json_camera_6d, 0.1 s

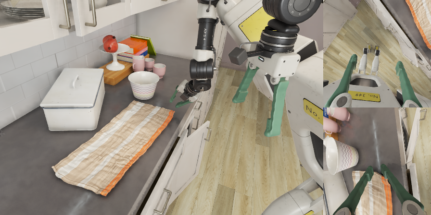R 71 -28 1121, -39 35 85, 76 64 9, 25. L 223 14 528, -2 83 56, -24 -55 80, 124. Camera 643, 6 -84 -55
{"right": {"position": [0.071, -0.028, 1.121], "rotation": [0.518, -0.681, 0.517, 0.759, 0.645, 0.089], "gripper": 0.025}, "left": {"position": [0.223, 0.014, 0.528], "rotation": [-0.971, 0.116, -0.210, -0.239, -0.545, 0.804], "gripper": 0.124}}

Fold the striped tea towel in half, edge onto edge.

{"right": {"position": [0.065, -0.028, 1.116], "rotation": [0.346, -0.800, 0.490, 0.850, 0.488, 0.196], "gripper": 0.025}, "left": {"position": [0.223, 0.014, 0.528], "rotation": [-0.971, 0.117, -0.210, -0.240, -0.546, 0.803], "gripper": 0.124}}
